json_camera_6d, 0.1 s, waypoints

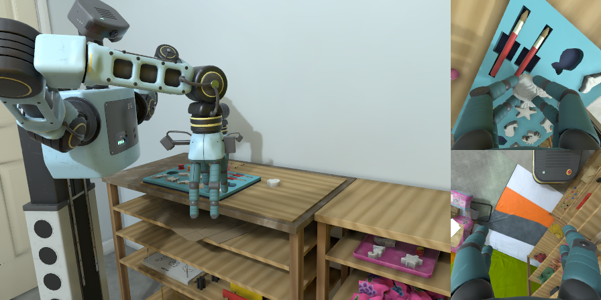R -29 94 680, 4 97 22, 13 -22 97, 112, tips 19 -66 131, 19 66 131, -19 66 131, -19 -66 131. L -16 64 1407, 4 97 23, -9 23 -97, 20, tips 19 18 130, 19 -19 131, -19 -19 131, -19 18 130. Base. Camera 452, -4 -97 -22
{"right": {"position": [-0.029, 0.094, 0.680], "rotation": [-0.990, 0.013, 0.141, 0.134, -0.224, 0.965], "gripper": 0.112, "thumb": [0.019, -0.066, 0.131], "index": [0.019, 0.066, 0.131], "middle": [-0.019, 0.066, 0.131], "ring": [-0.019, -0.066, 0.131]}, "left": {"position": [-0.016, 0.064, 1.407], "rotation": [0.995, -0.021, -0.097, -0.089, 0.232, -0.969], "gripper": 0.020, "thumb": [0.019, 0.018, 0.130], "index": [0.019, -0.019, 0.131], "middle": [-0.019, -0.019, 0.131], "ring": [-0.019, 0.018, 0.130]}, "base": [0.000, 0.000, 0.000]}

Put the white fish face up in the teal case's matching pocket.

{"right": {"position": [-0.029, 0.094, 0.680], "rotation": [-0.990, 0.012, 0.140, 0.134, -0.225, 0.965], "gripper": 0.112, "thumb": [0.019, -0.066, 0.131], "index": [0.019, 0.066, 0.131], "middle": [-0.019, 0.066, 0.131], "ring": [-0.019, -0.066, 0.131]}, "left": {"position": [0.006, 0.076, 1.351], "rotation": [0.757, 0.110, -0.644, -0.652, 0.200, -0.732], "gripper": 0.006, "thumb": [0.019, 0.009, 0.127], "index": [0.019, -0.003, 0.125], "middle": [-0.019, -0.004, 0.125], "ring": [-0.019, 0.004, 0.125]}, "base": [0.000, 0.000, 0.000]}
